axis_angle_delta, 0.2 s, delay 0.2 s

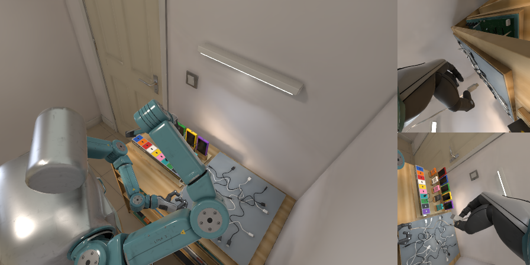R 412 -57 1297, 22 -20 -95, 68 73 0, 2, tips 18 35 124, 18 59 125, 7 45 63. L 445 -88 882, 97 13 -19, -13 99 -1, 17, tips 17 -24 106, 17 -69 108, 6 -44 74. Base. Camera 128 -465 1843, 49 50 -71, 78 -62 9

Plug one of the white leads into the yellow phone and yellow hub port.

right position: 0.0 0.0 0.0; gripper: 0.0; thumb: 0.3 2.4 -1.0; index: 0.2 -2.4 -1.1; middle: 0.0 0.0 0.0
left position: -3.4 1.7 1.9; rotation: -0.01 -0.34 -0.94 9.8; gripper: 1.8; thumb: 0.0 0.0 0.0; index: 0.0 0.0 0.0; middle: 0.0 0.0 0.0
